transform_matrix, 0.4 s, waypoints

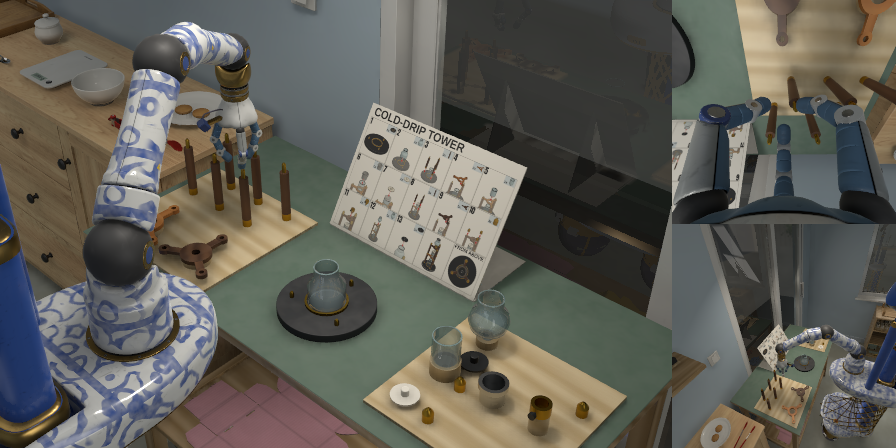R 550 279 209, -1 0 -100, 50 86 0, 34, tips 0 -25 145, 21 13 145, -21 12 145. Base. Camera -562 -1105 1256, 59 57 -57, 69 -72 -1
matrix: -0.864 0.504 -0.015 0.550 0.504 0.864 0.003 0.279 0.014 -0.004 -1.000 0.209; gripper: 0.034; thumb: 0.000 -0.025 0.145; index: 0.021 0.013 0.145; middle: -0.021 0.012 0.145
base: 0.000 0.000 0.000

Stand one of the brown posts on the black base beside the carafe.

matrix: -0.864 0.503 -0.005 0.571 0.503 0.864 0.010 0.299 0.009 0.006 -1.000 0.184; gripper: 0.023; thumb: 0.000 -0.023 0.145; index: 0.018 0.011 0.145; middle: -0.018 0.010 0.145
